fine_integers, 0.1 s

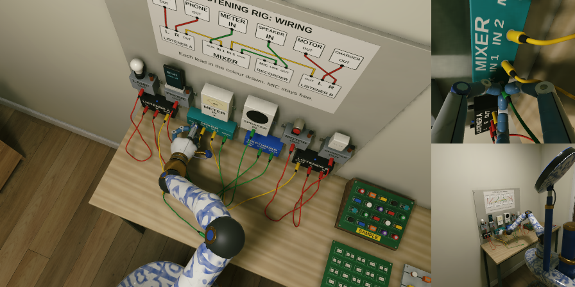R 670 178 109, 92 14 -36, -39 32 -86, 8, tips 0 -11 132, 11 6 133, -11 6 133. Base. Camera 199 -93 1282, 35 13 -93, 38 -92 1
66982,17764,10949,-12365,15744,-6786,787,0,-1098,13219,1069,595,13284,-1095,620,13281,0,0,0

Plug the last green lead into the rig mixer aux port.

67211,17756,11128,-12351,15719,-6786,0,0,-1106,13220,-525,292,12383,505,320,12381,-2,0,1
